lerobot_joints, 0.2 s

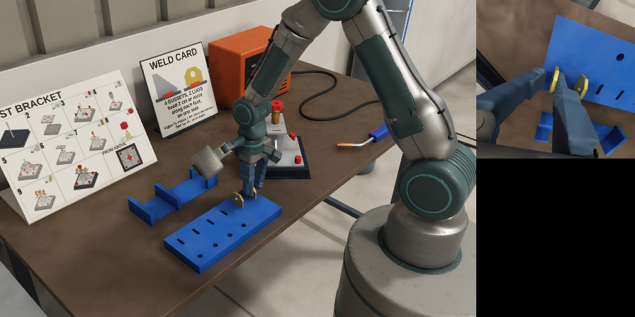R joints -23 32 121 -1 27 6, 451 175 871, 0 0 -100, -30 95 0, 18. Torso joints 187. Base. Camera -409 708 1640, 72 -42 -55, -49 -87 1
{"j1.pos": -22.7, "j2.pos": 31.9, "j3.pos": 121.3, "j4.pos": -0.6, "j5.pos": 26.7, "j6.pos": 5.9, "grip.pos": 20, "t1.pos": 187.3, "forward.pos": 0.0, "left.pos": 0.0, "turn_left.pos": 0.0}

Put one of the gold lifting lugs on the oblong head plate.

{"j1.pos": -22.7, "j2.pos": 32.0, "j3.pos": 121.2, "j4.pos": -0.7, "j5.pos": 26.7, "j6.pos": 5.9, "grip.pos": 20, "t1.pos": 187.3, "forward.pos": 0.2, "left.pos": -0.2, "turn_left.pos": 0.0}
